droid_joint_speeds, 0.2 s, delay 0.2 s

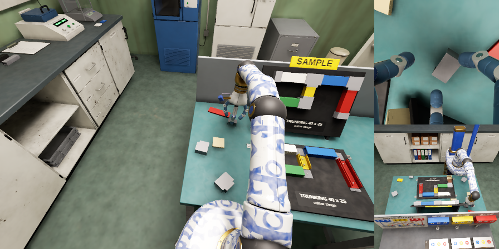R joints 5 62 10 45 -7 87 15, 637 -2 922, -23 3 -97, 95 -21 -23, 63, tips 0 -39 147, 34 20 146, -35 20 147. Torso joints 532. Base. Camera 18 161 1553, 65 8 -76, 12 -99 0

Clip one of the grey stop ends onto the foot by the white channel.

[0.00, 0.01, 0.00, -0.01, 0.00, 0.00, 0.00, 0.56, 0.000, 0.000, 0.000, 0.000, 0.000, 0.000, 0.000, 0.000, 0.000, 0.000, 0.000, 0.000, 0.00]
